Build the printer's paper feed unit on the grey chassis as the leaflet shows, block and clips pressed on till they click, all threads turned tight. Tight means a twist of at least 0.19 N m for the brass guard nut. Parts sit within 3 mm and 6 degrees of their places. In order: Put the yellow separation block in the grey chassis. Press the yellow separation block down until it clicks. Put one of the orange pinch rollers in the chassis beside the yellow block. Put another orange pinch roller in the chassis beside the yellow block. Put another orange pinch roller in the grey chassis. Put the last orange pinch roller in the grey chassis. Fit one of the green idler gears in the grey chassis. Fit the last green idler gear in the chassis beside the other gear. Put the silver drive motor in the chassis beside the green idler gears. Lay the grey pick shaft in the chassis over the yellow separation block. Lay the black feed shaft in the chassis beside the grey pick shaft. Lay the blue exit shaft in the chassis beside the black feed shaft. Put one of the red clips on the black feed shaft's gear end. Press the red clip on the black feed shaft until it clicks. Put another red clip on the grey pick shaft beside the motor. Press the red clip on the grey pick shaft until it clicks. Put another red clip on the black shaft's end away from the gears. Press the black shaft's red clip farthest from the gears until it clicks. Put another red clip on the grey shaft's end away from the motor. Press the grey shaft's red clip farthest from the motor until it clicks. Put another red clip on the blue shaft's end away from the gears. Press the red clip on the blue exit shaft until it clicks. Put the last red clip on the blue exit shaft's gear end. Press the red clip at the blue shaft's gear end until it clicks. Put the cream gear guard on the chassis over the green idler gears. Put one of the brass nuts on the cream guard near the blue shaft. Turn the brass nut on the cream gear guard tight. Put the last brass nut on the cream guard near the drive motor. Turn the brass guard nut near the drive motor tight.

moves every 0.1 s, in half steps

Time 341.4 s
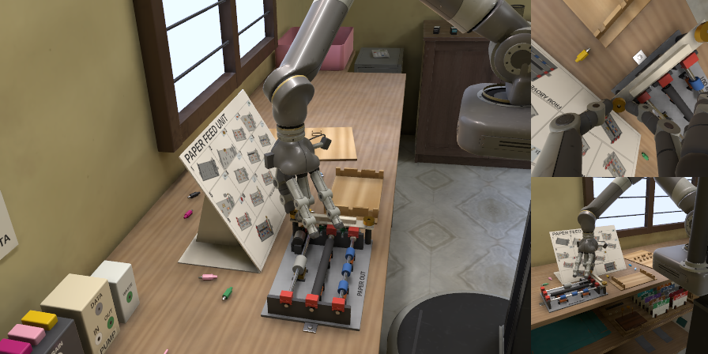C527 R509649500502600497548496413019t500477675i530623659m500519677r470622659e563518557

Rt500528487i500492506r500492506
R500500500500504500500t500528487i500492506m500462479r500492506
R500500500500512500500i500492506r500491507e500502502
R502500500500528500500i500492505r500496503
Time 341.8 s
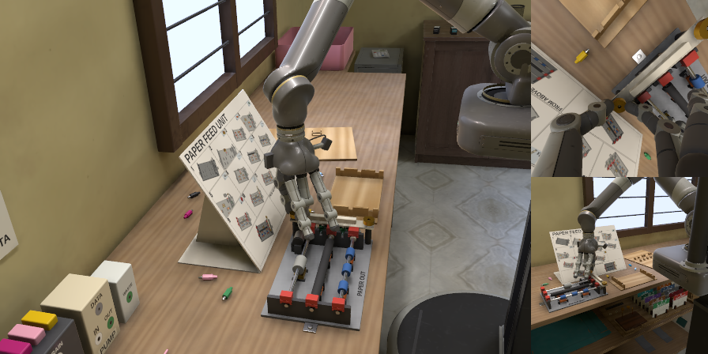C527 R509649501501600497544496411017t500479675i530613666m500519677r470609670e563518557

R502500498500546500500i500492505
R502500498500554500500t500527488i500492505
R500500498500554500500i500492505r500499500
R502500498500542500500
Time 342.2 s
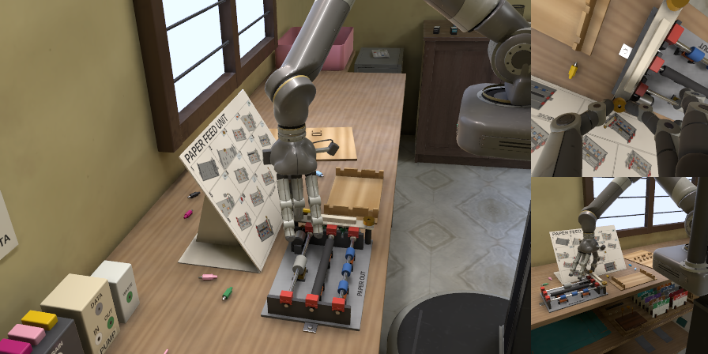C527 R509649501500600496509496400017t500478675i530604672m500519677r470608670e564516554

R502500498500520500500
Ri500498501r500496502
Rr500494503
hold
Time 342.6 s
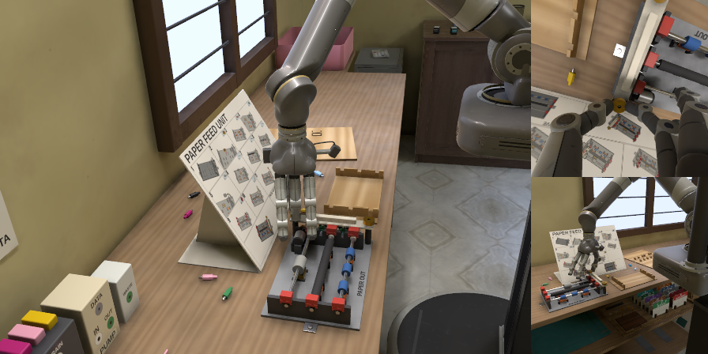C527 R509649501500600497500497400017t500478675i530600675m500519677r470604672e564516554

R500500500500508500500i500499500r500494503
R500500500500518500500r500494503
R500500498500520500500
Ri500497501m500461479r500496502
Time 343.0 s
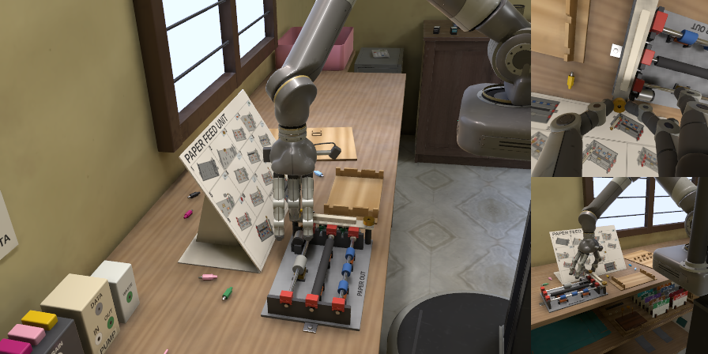C527 R509649501500600497491497400017t500478675i530598675m500519677r470597675e565515553

hold
hold
Rt500514495m500479492
Rt500501500i500502499m500499500r500501500
Rt500499500m500501500
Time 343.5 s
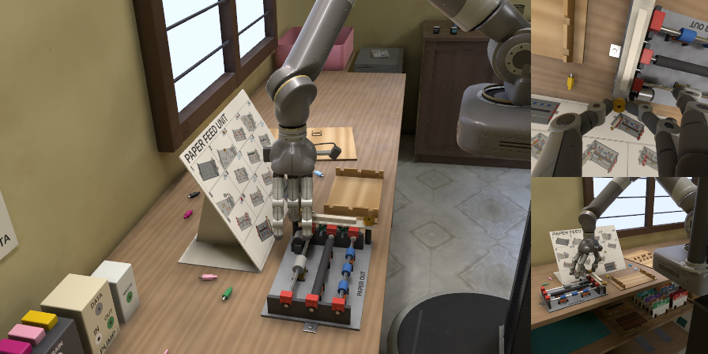C527 R509649501499600497490497401020t500477676i530596675m500520678r470596676e565515553

Rt500498500m500502500
R502502500t500497499m500503499
hold
Rm500502500
hold
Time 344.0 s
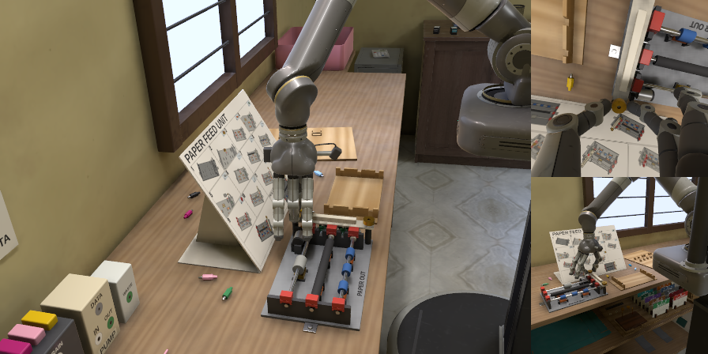C527 R509649500500600497490497401026t500474675i530598675m500523677r470597676e565515552

R500490500t500499500i500511494r500511493
R500470500t500499501i500516490m500501501r500515491
R504446489i500516490m500501501r500516490
R510426469i500515490r500516489
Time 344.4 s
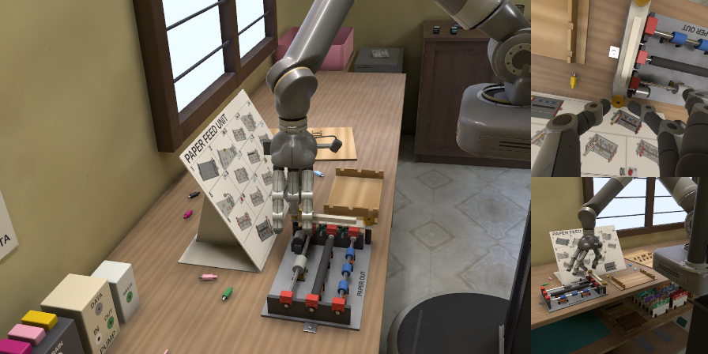C527 R509643499499600496490496401029t500473676i530611667m500525678r470609669e568512552

R517420448i500510493m500501500r500514489e529466483
R523426429i500509493e523472474
R524432421i500506495r500506495
R527434417r500503497
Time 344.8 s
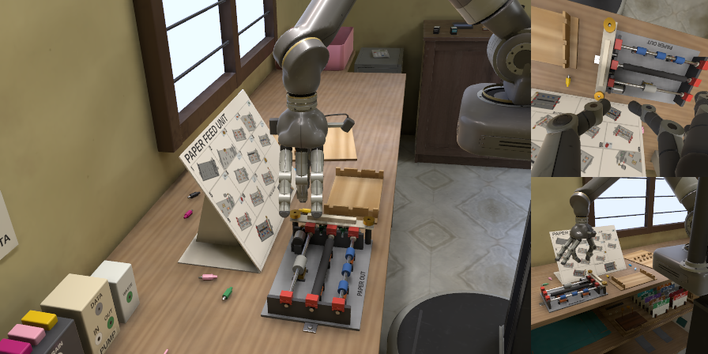C527 R514626485499600497490496401029t500473676i530622659m500525678r470623658e574504547

R527434417
R527434417
R523452431
R514480454
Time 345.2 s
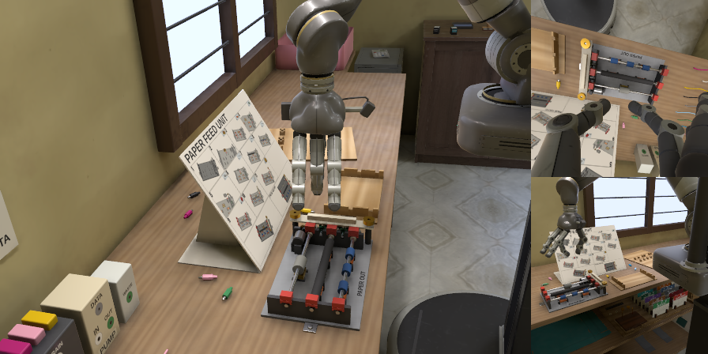C527 R520613467499600497490497401030t500473676i530625657m500525678r470624657e577501538

R506498477
hold
R500500500
R500500500
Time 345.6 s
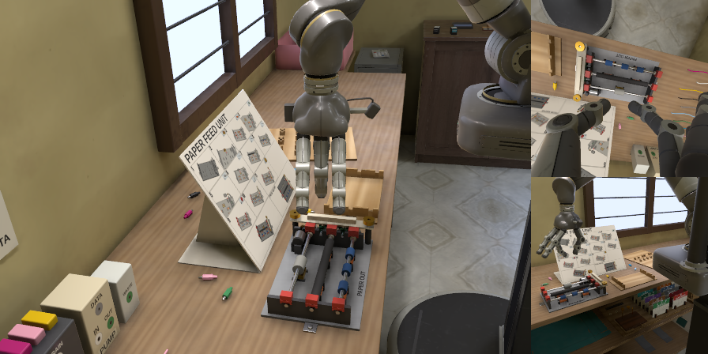C527 R521612464499600497490497401030t500473676i530625657m500525678r470624657e577501537

hold
hold
hold
hold
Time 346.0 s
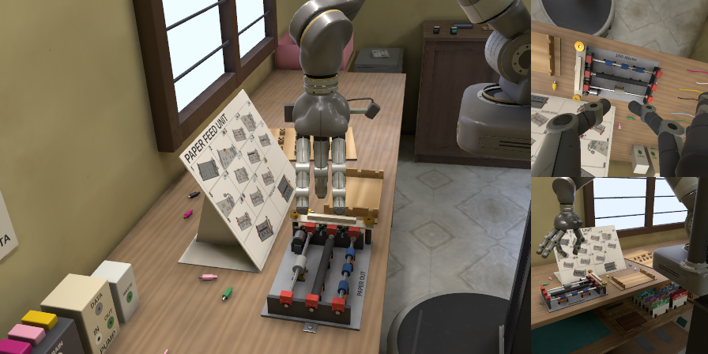C527 R521612464500600497490497401030t500473676i530625657m500525678r470624657e577501537

hold
hold
hold
hold
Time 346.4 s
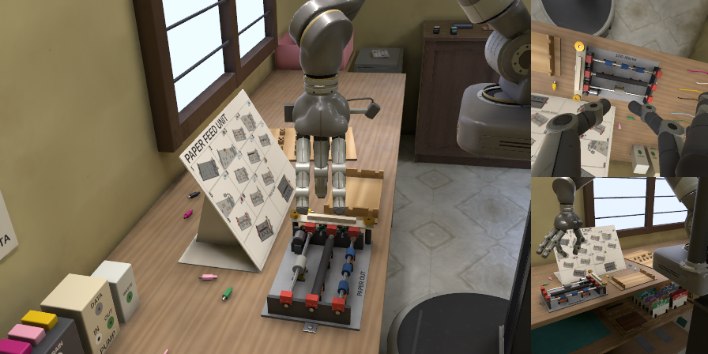C527 R521612464500600497490497401030t500473676i530625657m500525678r470624657e577501537

done
